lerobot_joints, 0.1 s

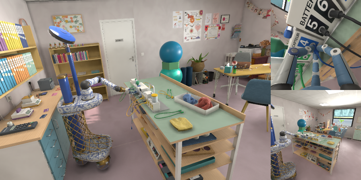R joints -69 94 -67 114 1 -46 -96, 675 111 902, 93 3 -37, -37 -1 -93, 9, tips 0 -13 145, 10 5 145, -11 6 145. Torso joints 584. Base. Camera 289 -1734 1660, 20 91 -36, 97 -24 -8
{"j1.pos": -69.3, "j2.pos": 93.6, "j3.pos": -67.2, "j4.pos": 113.6, "j5.pos": 1.3, "j6.pos": -45.8, "j7.pos": -96.5, "grip.pos": 6, "thumb_x.pos": 0.0, "thumb_y.pos": -13.2, "thumb_z.pos": 145.2, "index_x.pos": 10.1, "index_y.pos": 5.3, "index_z.pos": 145.4, "middle_x.pos": -11.4, "middle_y.pos": 6.1, "middle_z.pos": 145.4, "t1.pos": 584.1, "forward.pos": 0.0, "left.pos": 0.0, "turn_left.pos": 0.0}

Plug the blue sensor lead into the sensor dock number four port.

{"j1.pos": -68.5, "j2.pos": 91.3, "j3.pos": -67.0, "j4.pos": 113.8, "j5.pos": -2.9, "j6.pos": -45.8, "j7.pos": -96.0, "grip.pos": 14, "thumb_x.pos": 0.0, "thumb_y.pos": 11.3, "thumb_z.pos": 129.6, "index_x.pos": -19.6, "index_y.pos": -11.3, "index_z.pos": 119.8, "middle_x.pos": 18.7, "middle_y.pos": -11.0, "middle_z.pos": 120.5, "t1.pos": 584.1, "forward.pos": 0.1, "left.pos": 0.0, "turn_left.pos": 0.0}
